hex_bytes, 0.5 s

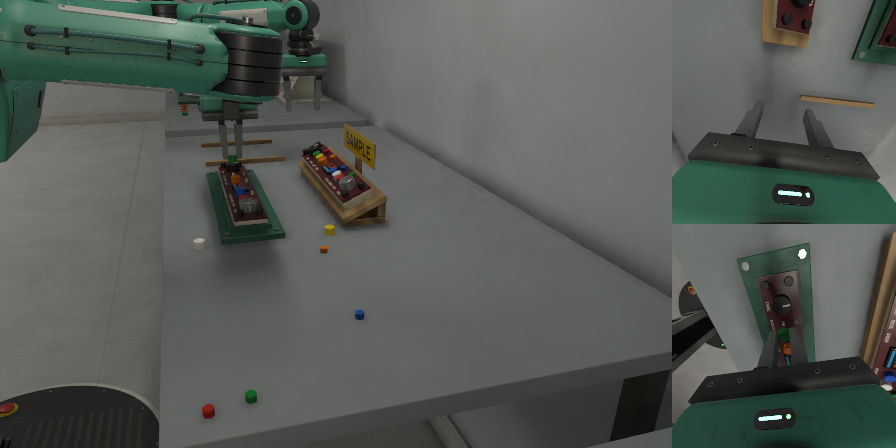R -219 296 1143, 0 100 -1, 96 0 27, 17. L -81 235 1372, 0 100 0, -98 0 -21, 60. Base. Camera 1179, 0 37 93, 100 0 0

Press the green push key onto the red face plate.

8147ED808800800800EDF8057FF7FF800800800752800800800
